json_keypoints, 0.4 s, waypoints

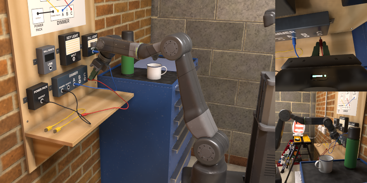R 652 -313 130, 54 -14 -83, -26 -97 -1, 11. Base. Camera 188 1148 589, 15 -93 -33, -99 -16 1
{"arm": {"points": [587.1, -295.9, 229.0, 656.3, -298.0, 129.8, 648.4, -327.5, 129.6]}, "base": [0.0, 0.0, 0.000]}

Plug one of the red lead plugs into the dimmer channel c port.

{"arm": {"points": [589.9, -295.8, 228.6, 657.8, -302.8, 129.4, 652.5, -322.5, 129.3]}}
